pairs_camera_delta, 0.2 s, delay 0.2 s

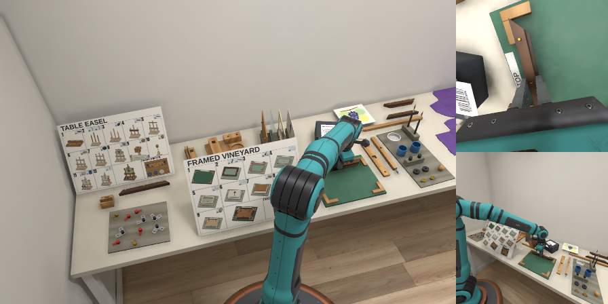R 461 49 1602, 6 61 79, 23 76 -61, 17. Base. Camera 2008, -6 -71 -70

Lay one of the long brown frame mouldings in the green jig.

position x=+1 y=+3 z=+6 rotation rx=-0.4 ry=-1.3 rz=+1.2 grip=-17 | base forward=+0 left=+0 turn_left=+0.0
